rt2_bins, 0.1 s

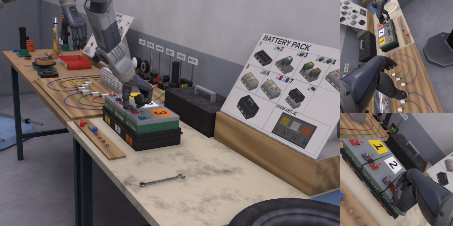R 476 -226 109, 0 -1 -100, 96 29 0, 7, tips 17 31 106, 18 63 108, 6 43 74, -10 40 64, -22 39 59. L 420 269 252, -7 25 -97, -25 93 26, 85, tips 15 3 124, 21 -97 125, 4 -97 125, -12 -98 122, -27 -94 107. Base. Camera -91 -1344 534, 50 80 -32, 86 -51 6

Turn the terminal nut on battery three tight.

0 128 129 128 128 128 168 236 128 128 128 128 128 128 128 128 128 128 128 129 128 128 128 128 128 128 128 128 128 29 128 128 128 128 128 128 128 128 128 128 128 128 128 128 128 128 128 128
